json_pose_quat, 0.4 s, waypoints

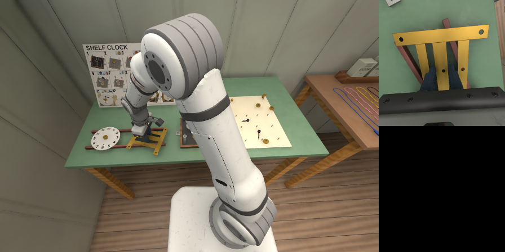R 395 350 16, 0 0 -100, -97 23 0, 23. Camera -2 151 625, 60 0 -80, 0 -100 0
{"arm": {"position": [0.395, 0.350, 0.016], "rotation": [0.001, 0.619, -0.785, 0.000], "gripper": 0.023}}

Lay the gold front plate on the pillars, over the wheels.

{"arm": {"position": [0.402, 0.316, 0.082], "rotation": [0.000, 0.619, -0.785, 0.000], "gripper": 0.000}}
